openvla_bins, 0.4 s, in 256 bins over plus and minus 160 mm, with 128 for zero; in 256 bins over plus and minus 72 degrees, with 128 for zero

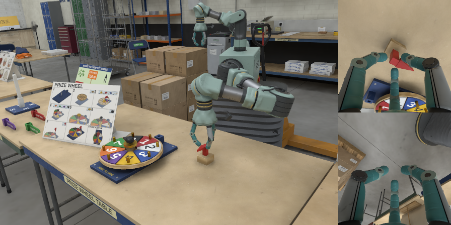R 231 -500 2072, 6 94 35, -52 33 -79, 30, tips 0 -23 147, 20 12 147, -20 12 147. L 145 122 1133, 7 93 35, 28 32 -91, 34, tips 0 24 147, 22 -13 147, -22 -12 147. Base. Camera 1404, -6 -93 -35

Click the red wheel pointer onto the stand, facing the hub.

128 128 128 128 128 128 55 128 128 128 128 128 128 128 128 128 129 141 133 128 127 128 0 128 113 120 110 139 116 147 139 116 128 128 128
